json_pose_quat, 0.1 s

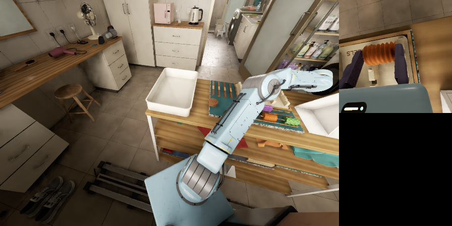R 250 -743 85, 60 -50 -62, -64 -77 0, 55. Base. Camera 11 151 492, 60 -28 -75, -43 -91 0
{"arm": {"position": [0.250, -0.743, 0.085], "rotation": [0.149, 0.845, -0.309, 0.410], "gripper": 0.055}, "base": [0.000, 0.000, 0.000]}

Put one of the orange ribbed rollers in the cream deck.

{"arm": {"position": [0.250, -0.743, 0.079], "gripper": 0.045}}
